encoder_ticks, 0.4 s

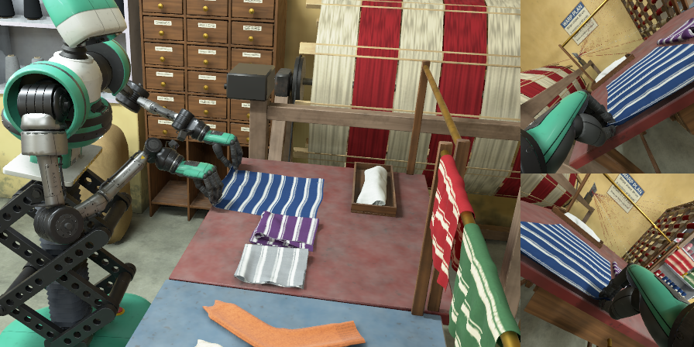R joints 12 19 -48 127 -39 -80 56, 454 -53 825, 44 -7 -89, 89 -12 45, 0, tips 15 35 124, 22 48 125, 4 48 125, -13 47 122, -28 49 110. L joints 11 59 -31 132 -2 -51 61, 488 186 827, 42 -6 -90, -90 12 -43, 0, tips 15 -35 124, 22 -47 125, 4 -47 125, -12 -47 122, -28 -49 110. Torso joints 211. Base. Camera 626 -1509 1513, -3 92 -39, 100 5 3
2187,2259,1505,3497,1608,1140,2681,0,15,35,124,22,48,125,4,48,125,-13,47,122,-28,49,110,2177,2723,1699,3555,2029,1468,2740,0,15,-35,124,22,-47,125,4,-47,125,-12,-47,122,-28,-49,110,211,0,0,2048

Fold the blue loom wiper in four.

2224,2252,1526,3493,1616,1153,2664,0,16,49,120,20,41,122,4,46,123,-13,47,122,-28,50,110,2217,2712,1694,3546,2017,1475,2745,0,16,-49,120,20,-40,122,5,-43,123,-12,-47,122,-28,-50,110,211,0,0,2048
